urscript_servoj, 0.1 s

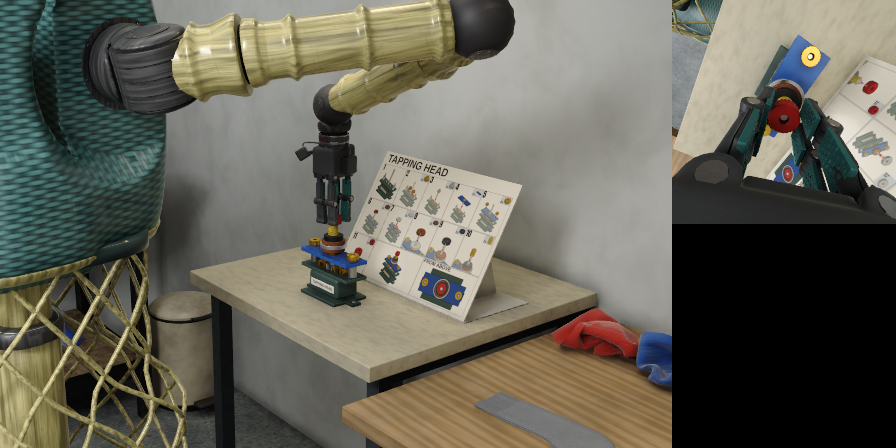R joints 105 48 57 130 -96 -67 164, 543 -163 183, 0 -1 -100, 99 12 0, 31. Torso joints 833. Base. Camera -811 -1478 708, 69 67 -28, 70 -72 1
servoj([1.8322, 0.8402, 0.9918, 2.2680, -1.6835, -1.1737, 2.8544])
rq_move(185)
set_torso([0.833])
set_base([0.000, 0.000, 0.0000])

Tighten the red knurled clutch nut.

servoj([1.8314, 0.8390, 0.9922, 2.2675, -1.6832, -1.1722, 2.9017])
rq_move(255)
set_base([0.000, 0.000, -0.0004])
